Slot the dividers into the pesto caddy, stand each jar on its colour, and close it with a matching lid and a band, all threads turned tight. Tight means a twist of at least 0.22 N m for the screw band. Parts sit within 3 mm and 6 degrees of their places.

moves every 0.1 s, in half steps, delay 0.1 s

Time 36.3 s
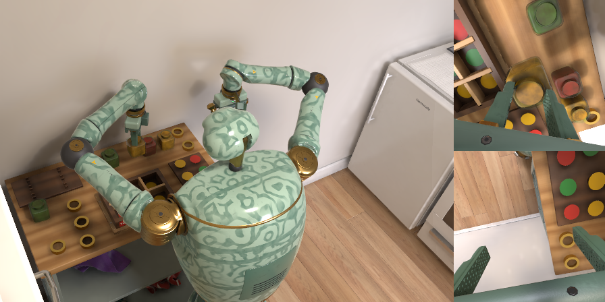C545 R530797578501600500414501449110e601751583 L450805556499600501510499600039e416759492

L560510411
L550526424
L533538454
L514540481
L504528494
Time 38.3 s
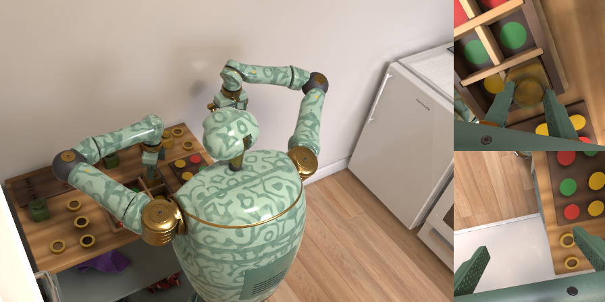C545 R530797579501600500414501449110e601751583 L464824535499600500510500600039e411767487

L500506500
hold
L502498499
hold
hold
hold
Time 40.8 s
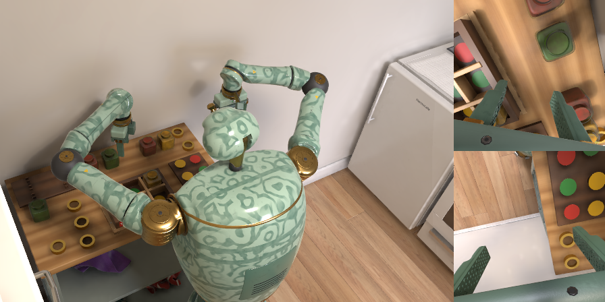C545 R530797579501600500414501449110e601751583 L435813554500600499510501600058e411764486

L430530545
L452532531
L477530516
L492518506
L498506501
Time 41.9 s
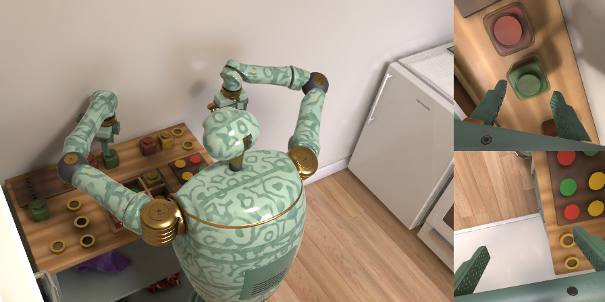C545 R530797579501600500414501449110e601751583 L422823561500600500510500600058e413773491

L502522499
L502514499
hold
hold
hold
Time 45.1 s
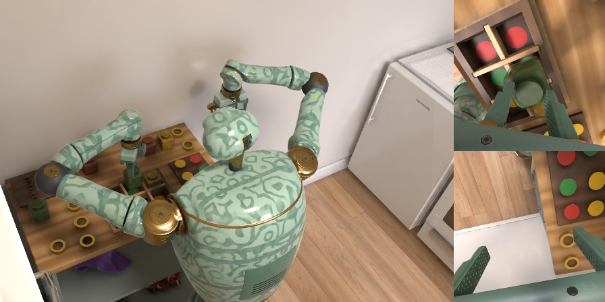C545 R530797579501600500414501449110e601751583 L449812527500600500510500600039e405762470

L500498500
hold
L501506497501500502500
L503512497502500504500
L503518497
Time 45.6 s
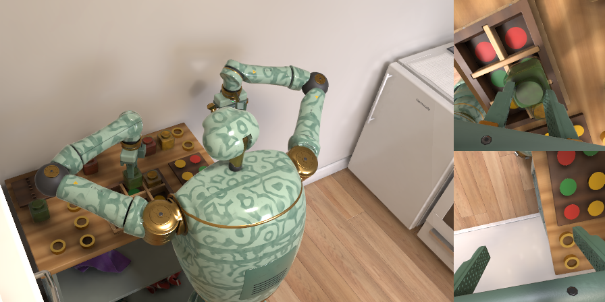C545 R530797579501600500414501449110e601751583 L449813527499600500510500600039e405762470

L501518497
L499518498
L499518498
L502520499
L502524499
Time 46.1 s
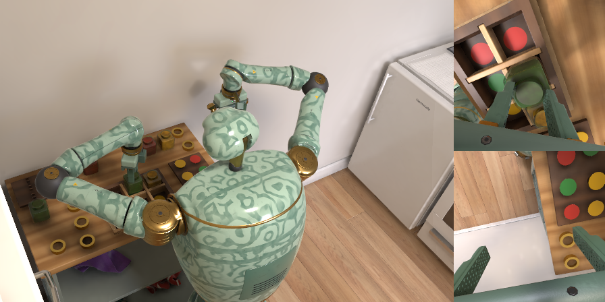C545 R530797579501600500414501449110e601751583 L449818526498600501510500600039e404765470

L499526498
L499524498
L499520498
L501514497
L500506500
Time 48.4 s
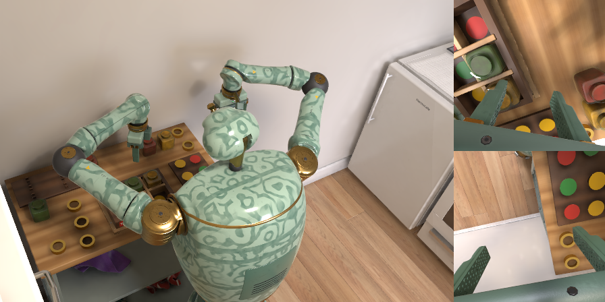C545 R530797579501600500414501449110e601751583 L451812549499600499510501600058e414761489

L512518610
L511524604504500498500
L510528591
L507532562
L503530533
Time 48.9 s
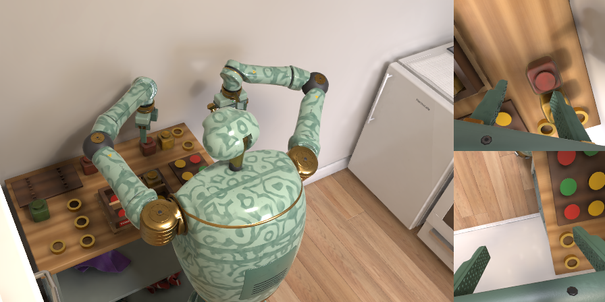C545 R530797579501600500414501449110e601751583 L454816576500600499510501600058e430767509

L501520513
hold
hold
hold
L502514499
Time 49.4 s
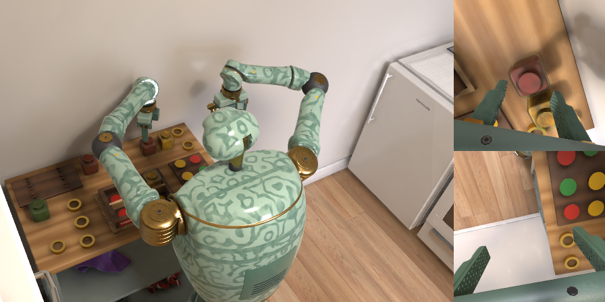C545 R530797579501600500414501449110e601751583 L455821581500600500510500600058e434770512

L503530501
L502536499
L502530499
L501520497
L502512499
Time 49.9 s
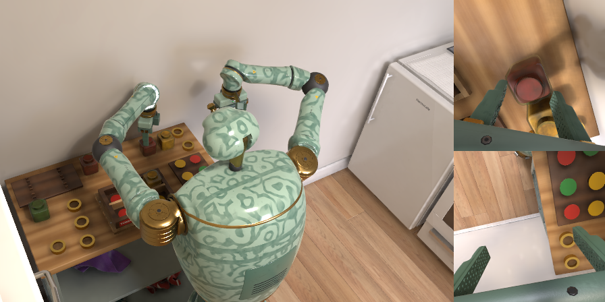C545 R530797579501600500414501449110e601751583 L455827581500600500510500600058e434774512

L500506500
hold
hold
L499498498500500500460
L499498498500500500460
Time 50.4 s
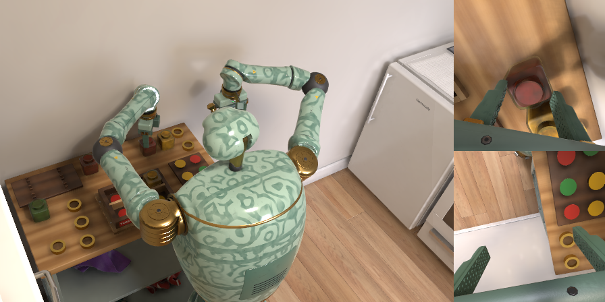C545 R530797579501600500414501449110e601751583 L455829581500600500510500600057e434775512

L501498497500500500460
L502498499500500500490
L502498499500500500490
L500498500500500500490
hold
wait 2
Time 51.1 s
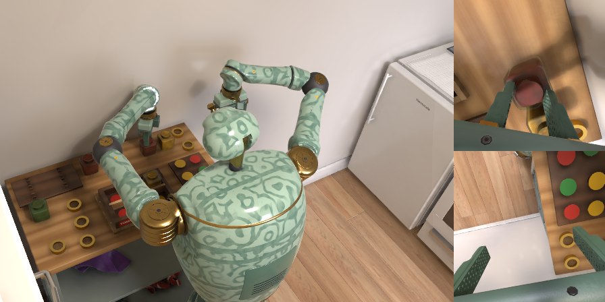C545 R530797579501600500414501449110e601751583 L455829581500600500510500600039e434775512

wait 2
L501474497
L501446497
L500412496
L497392488
L488390466
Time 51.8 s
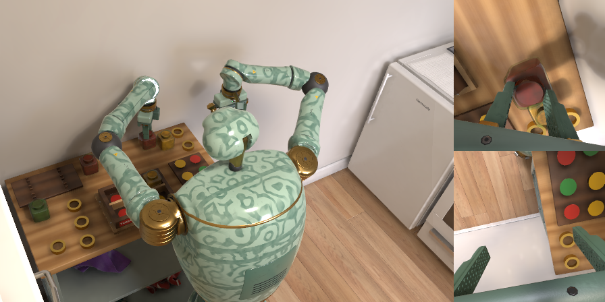C545 R530797579501600500414501449110e601751583 L455816581500600500510500600039e434770512

L479404440
L470428415
L465450397497500499500
L461472388
L460486385
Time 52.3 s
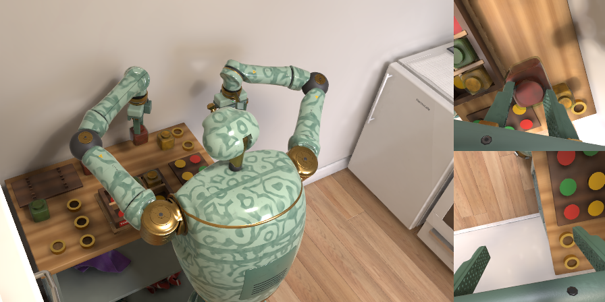C545 R530797579501600499414501449110e601751583 L449797562500600501510499600039e422756499

L460500385
L462510384
L462520386
L464528389
L466540399
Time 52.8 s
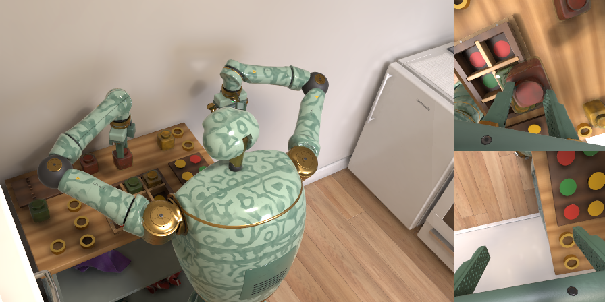C545 R530797579501600499414501449110e601751583 L439799533500600501510499600039e407757473

L471550412
L482552442
L494546474
L500528494
hold
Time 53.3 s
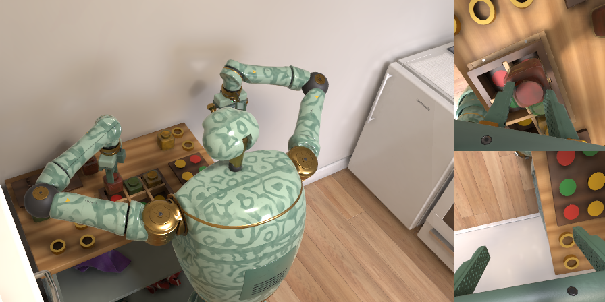C545 R530797578501600500414501449110e601751583 L434812518500600500510500600039e401765455

hold
hold
hold
L504506498502502499500
L505514496
L505518496
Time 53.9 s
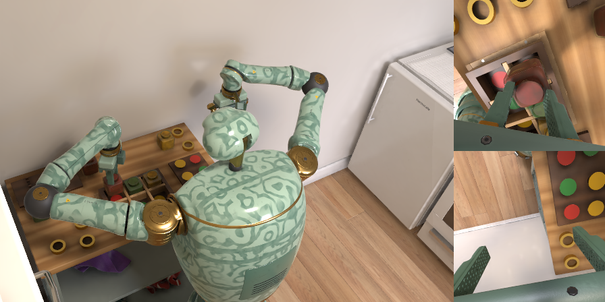C545 R530797579501600500414501449110e601751583 L434813518500600500510500599039e401767454

L503520497501500502500
L501520497
L501518497
L502520499
L502522499
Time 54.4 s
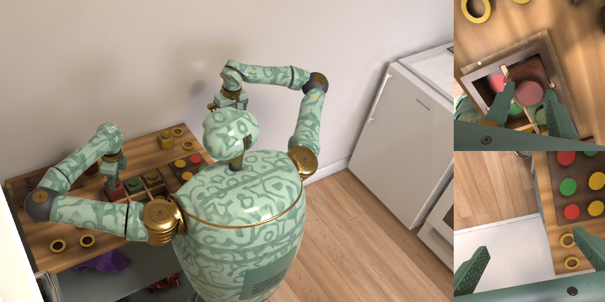C545 R530797579501600500414501449110e601751583 L434818517499600501511499599039e401770453

L502524499
L500524500502500499500
L500520500
L501514497
L501506497
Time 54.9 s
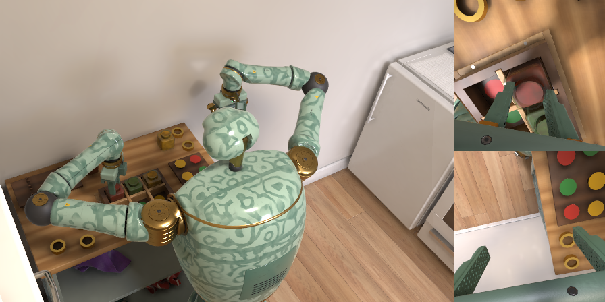C545 R530797579501600500414501449110e601751583 L434825517500600501511499599039e401773453

hold
L500500500
hold
L500500500500500500514
hold
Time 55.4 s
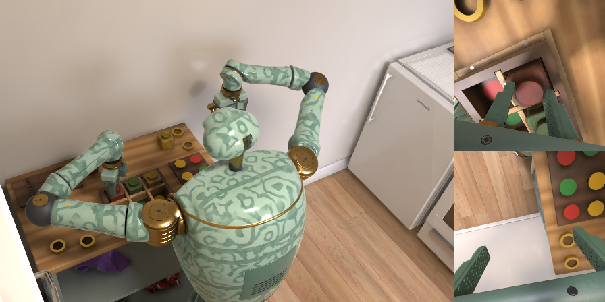C545 R530797579501600500414501449110e601751583 L434826517500600501511499599039e401774453

hold
hold
hold
L502500499
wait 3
R480504504501500502488 L499482498
R456510510501500502472 L496462502
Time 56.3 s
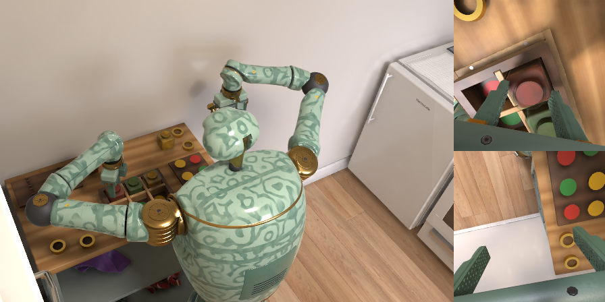C545 R530797579501600500414501449110e601751583 L434826517500600501511499599053e401774453

R431516516 L483450511
R414520521500500500481 L468448522
R402526524 L451462534498500501500
R397528524501500502495 L443478539
R397530524 L451492534
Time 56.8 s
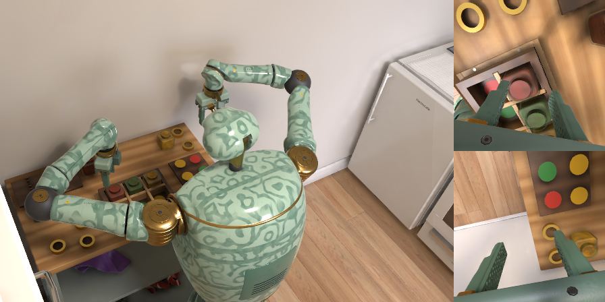C545 R512801583501600499414501449063e583752585 L428815521500600501511499599053e401769455

R400532525 L466500523500500500500
R402536524 L483502511
R404540523
R409546521
R422550520
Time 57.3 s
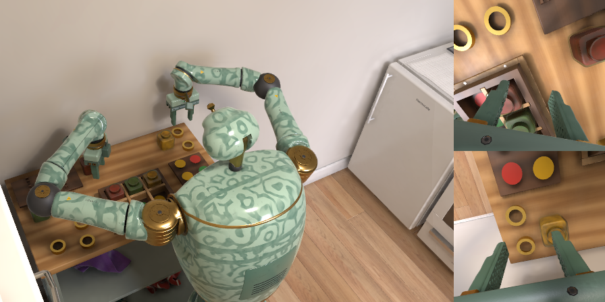C545 R486811590501600499414501449058e557756582 L420815527500600500511500599053e401769458

R449548513502500504500
R474540506
R493524503
hold
R500500500
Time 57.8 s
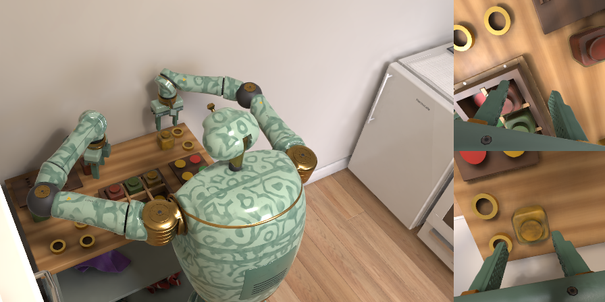C545 R474821593500600500414500449058e545764578 L420815527500600500511500599053e401769458

hold
R500502500
R498514496
R499528492
R499534492
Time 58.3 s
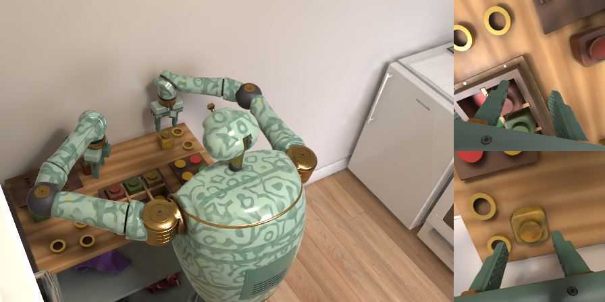C545 R474824592500600500414500449058e545764578 L420815527500600500511500599053e401769458

R498530496
R499522498
R501514497
hold
hold
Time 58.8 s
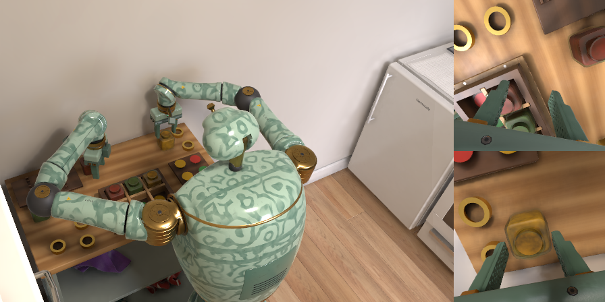C545 R474830591500600500414500449058e545768579 L420815527500600500511500599053e401769458

R500498500
R500500500500500500460
R500500500500500500460
R502498499500500500460
R502498499500500500490
R502498499500500500490
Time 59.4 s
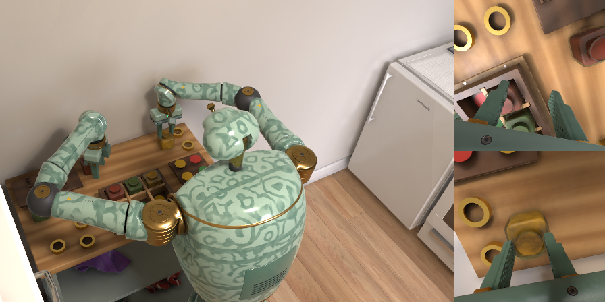C545 R474830592500600500414500449040e545769579 L420815527500600500511500599053e401769458

R500498500500500500490
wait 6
R501498497
R501496497
hold
hold
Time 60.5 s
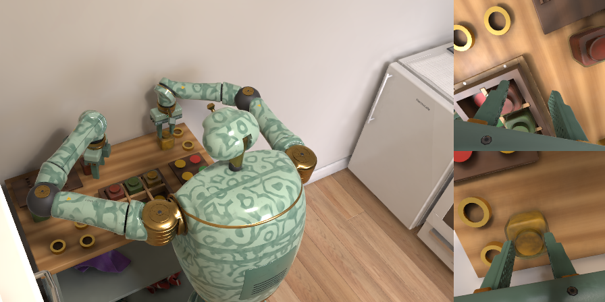C545 R473830591500600500414500449040e545769579 L420815527500600500511500599053e401769458

R502476499
R501452497
R502424495
R502408488
R502408464
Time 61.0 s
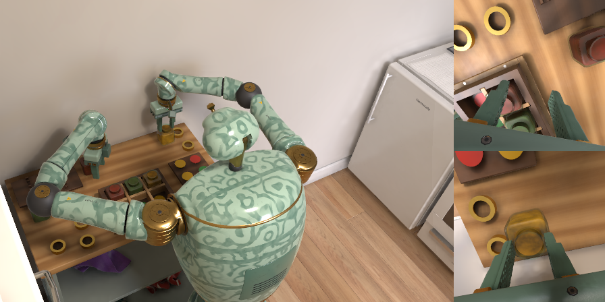C545 R474819591500600500414500449040e545763578 L420815527500600500511500599053e401769458

R501420436
R504436416e504468494
R503450405e504476494
R504464396
R502472393
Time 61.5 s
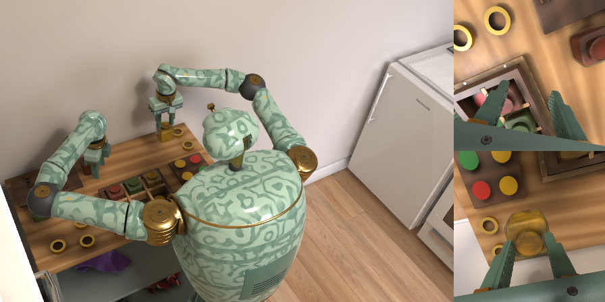C545 R474802573499600500414500449040e546753576 L420815527500600500511500599053e401769458

R503480390
R503486390
R504494392
R502502391
R502512391e460514478
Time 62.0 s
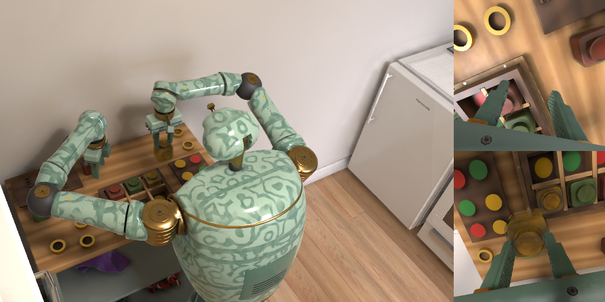C545 R474798545499600500414500449040e542749572 L420815527500600500511500599053e401769458

R501522395e458522477
R502540412e458530479
R503554431e465538484
R503556460
R501544487
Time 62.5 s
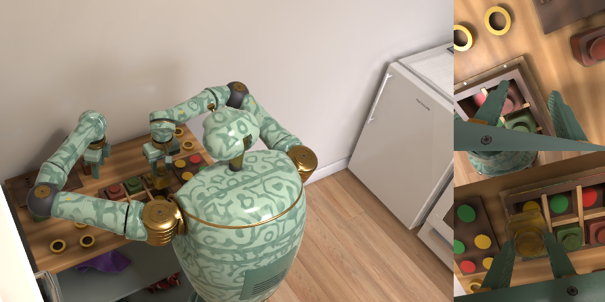C545 R475808522499600500414500449040e532755567 L420815527500600500511500599053e401769458

R501524497
R502508499
hold
hold
R499506498
R499514498
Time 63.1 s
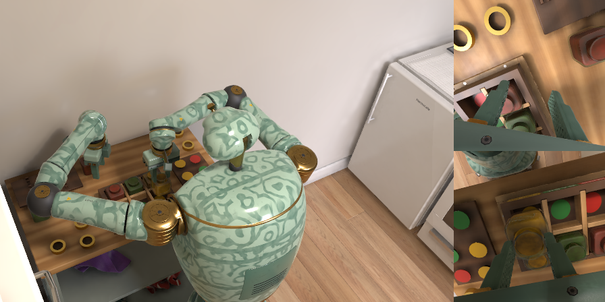C545 R474813521499600500414499449040e531759567 L420815527500600500511500599053e401769458

R499520498
R501520497
R502518499
R500516500
R500520500
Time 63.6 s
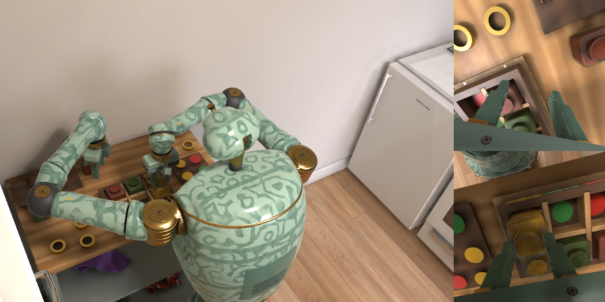C545 R474818521499600500414499449040e530762567 L420815527500600500511500599053e401769458

R502524499
R502526499
R502524499
R502520499
R500514500
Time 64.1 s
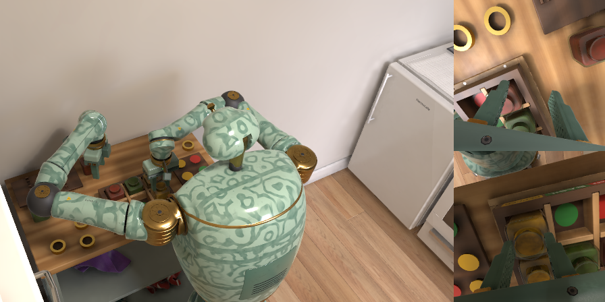C545 R474825521499600500414499449040e530766568 L420815527500600500511500599053e401769458

R500506500
hold
hold
R502502499500500500513
hold
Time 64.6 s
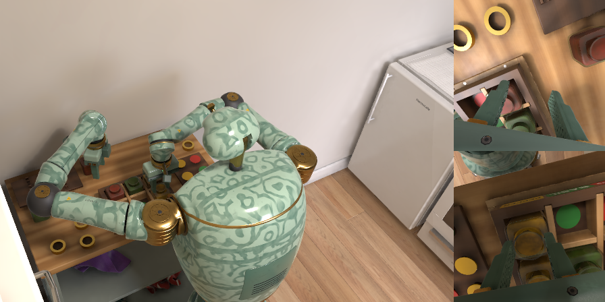C545 R474827521499600500414499449042e530767568 L420815527500600500511500599053e401769458

hold
R500498500
hold
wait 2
R501472497
R501446497
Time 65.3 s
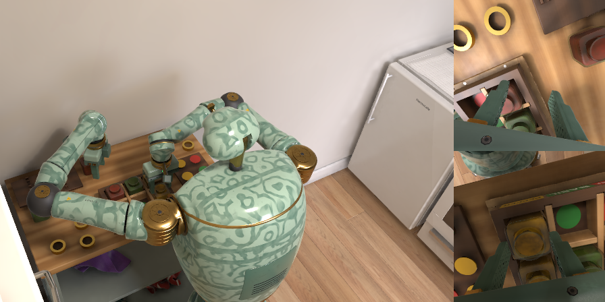C545 R474827521499600500414499449053e530767568 L420815527500600500511500599053e401769458

R502436499
R502446499e503470497
R502466499e498488496
Re499494498
L500498500
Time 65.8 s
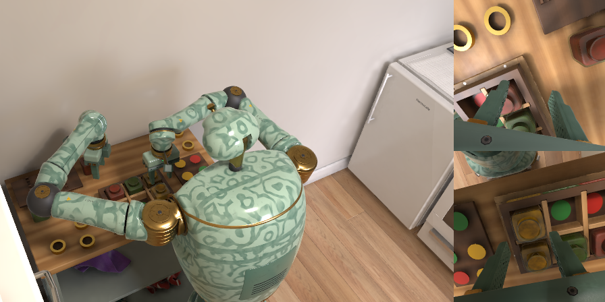C545 R474814521499600500414499449053e531760567 L420815527500600500511500599053e401769458

hold
B500499500
B497492499
B492480498
R506498500500498500500 B487469497
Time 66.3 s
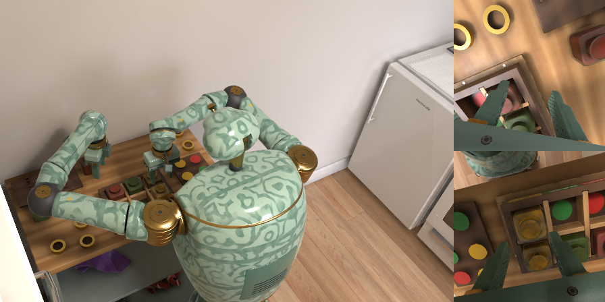C545 R476815522500600500414500449053e532760567 L422815527500600500511500599053e402769458

B485465496
R504498500500500500500 B487470497
R497500499 B493482498
hold
hold
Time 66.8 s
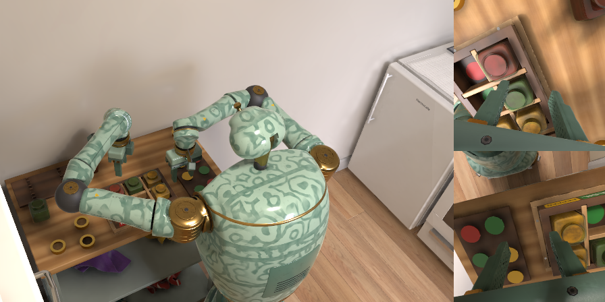C545 R493814525499600500414499449053e548760570 L439814531499600500512500599053e418769462

hold
hold
hold
hold
hold
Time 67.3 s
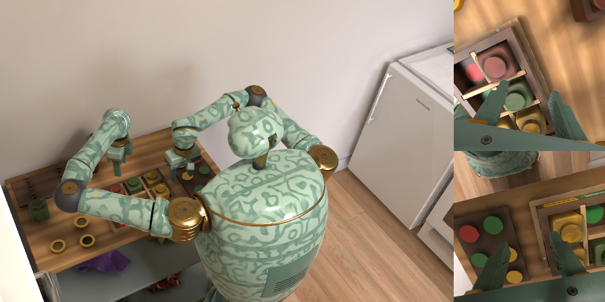C545 R492815524500600500414500449053e548760570 L438815531500600500512500599053e418769462

hold
hold
R502494499e503482497 L502492499
R501480497e507454491 L501480497e504484498
R501462497e512430482 L501462497e507470497
R503448497501500502500e514418477 L503448497e509458496
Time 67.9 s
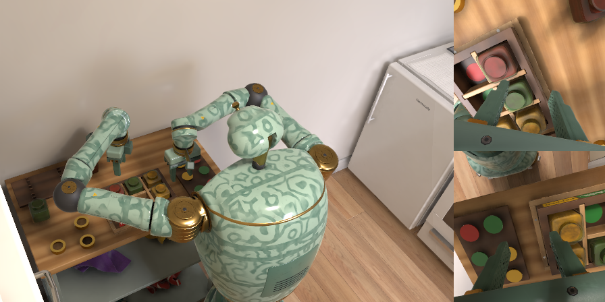C545 R492813525500600500414500449053e549755569 L437813531500600500512500599053e418768462

R501442497e514416477 L504440498501500502500e510450498
R500450500e511430480 L502448499e510454498
R500456500e510440483 L500456500e509458496
R500456500e508440483 L498456501e509456496
R500454500e507438482 L500456500e508456499
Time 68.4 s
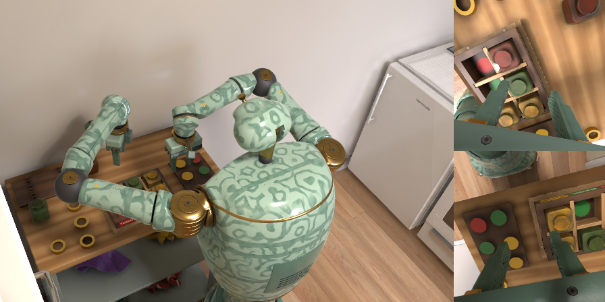C545 R492800524499600500414500449053e552736563 L438800530499600500512500599053e421756461

R500460500e506446484 L503462501e508460499
R500476500e503458488 L501478502499500498500e506472500
R501492502499500498500e501478493
hold
R500500500 L500500500
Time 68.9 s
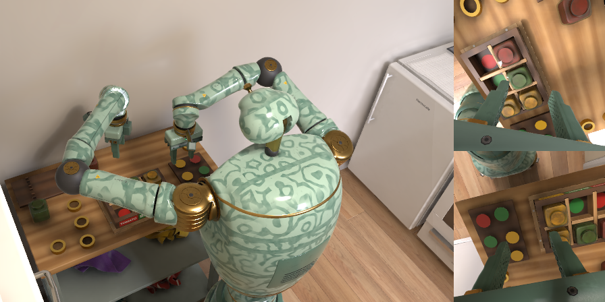C545 R492792524500600500414500449053e553724560 L438792531500600500512500599053e422748461

hold
hold
R519504509 L482502488501504502500
R539510525 L458508479500508500503
R563518541 L435516469500510500500
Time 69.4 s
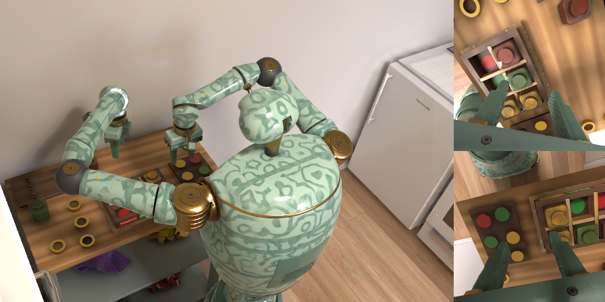C545 R493792525500600500414500449053e554724561 L436793530500600500513500599053e422748460

R579522549 L418520461500510500500
R589526556 L409524454501510502500
R590526558500500500500 L406526453501512502500
R590526558 L404528454501514502500
R592526559 L404530454501514502503
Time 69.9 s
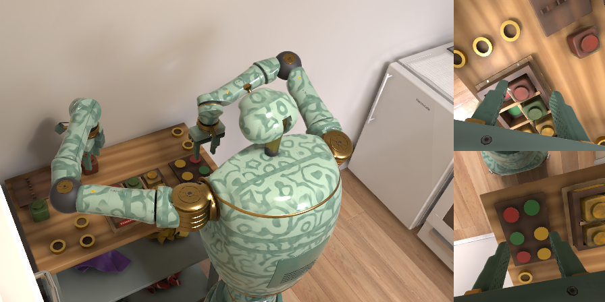C545 R512799538499600500414499449053e573725573 L415798520500600500522500598056e421753449

R592528559 L406532453501514502500
R591528557 L407532455501514502500
R590526558502500499500 L407534455501512502500
R590526559 L408540457501512502500
R590526559 L415546458499512503500
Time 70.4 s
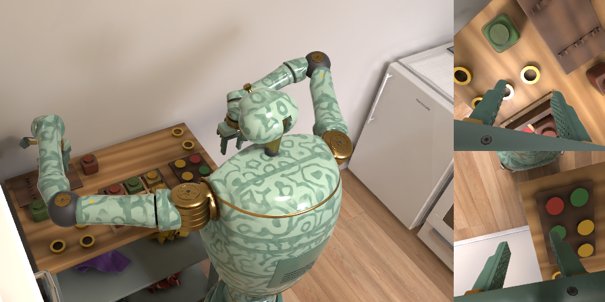C545 R536806553499600499414499449053e599729581 L391807507500600500534499594059e421758442

R590526559 L426548464499510503500
R588526558 L449546478501508502500
R584524554 L474540489
R566518544 L492524497501502502500
R546512531
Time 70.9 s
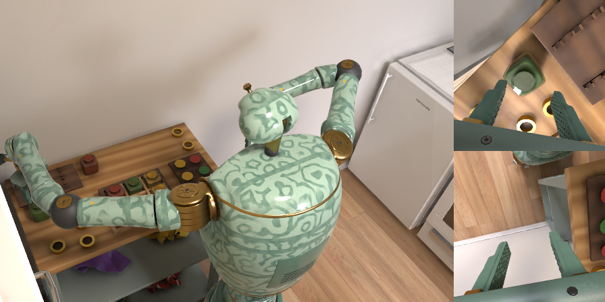C545 R558813567499600499414499449053e626734579 L375819499500600500541500591059e421762444

R524506516
hold
hold
hold
L502514495
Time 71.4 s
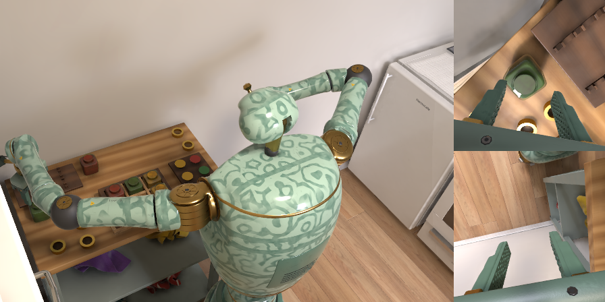C545 R564815571500600500414499449053e633736577 L375820499500600500542500591059e421763444

L504530490
L503536488
L503532492
L502522495
L502514499
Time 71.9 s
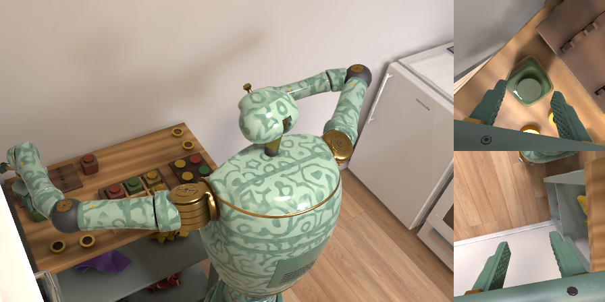C545 R564815571500600500414500449053e633735577 L375827497500600500541500591059e422765443

L502506499
hold
hold
R502500499
L500498500500500500460
L500500500500500500460
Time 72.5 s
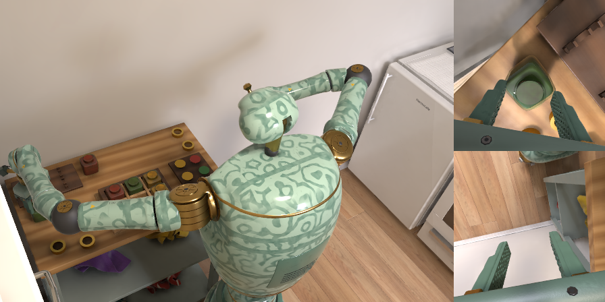C545 R565815571500600500414500449053e633735577 L375829497500600500542500591059e422766442

L500500500500500500460
L501500497500500500490
L502500499500500500490
L502500499500500500490
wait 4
L499478498
L500454500
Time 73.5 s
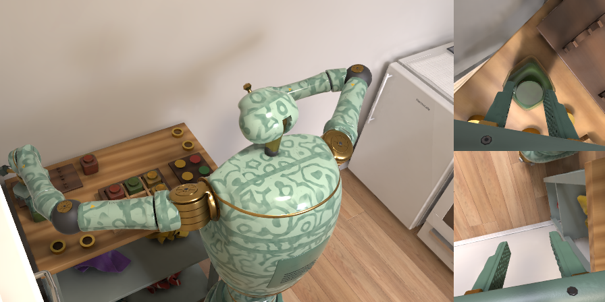C545 R565815571500600500414500449053e633736577 L375828497500600500542500591039e422766442

L502432499e496470491
L508424499
L532432504
L560446509
L585458512500498500500
